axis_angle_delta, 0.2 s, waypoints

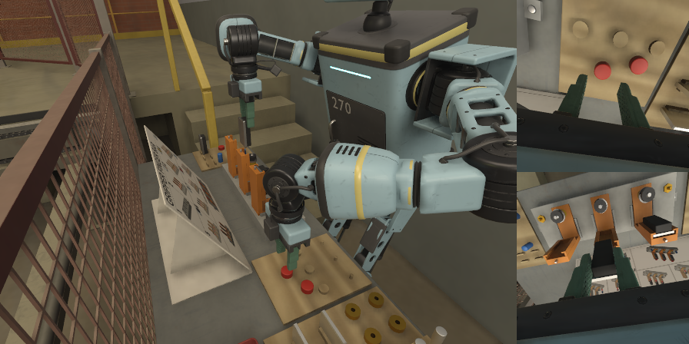R 425 -55 264, 0 0 -100, -1 100 0, 29. L 474 271 64, -1 1 -100, 1 100 1, 42. Base. Camera 683 643 546, -32 -79 -52, -92 40 -4

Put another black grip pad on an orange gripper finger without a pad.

right position: 0.2 0.4 -0.7; rotation: 0.49 -0.63 -0.60 1.0; gripper: 0.0
left position: 0.0 0.0 0.0
base: 0.0 0.0 0.0
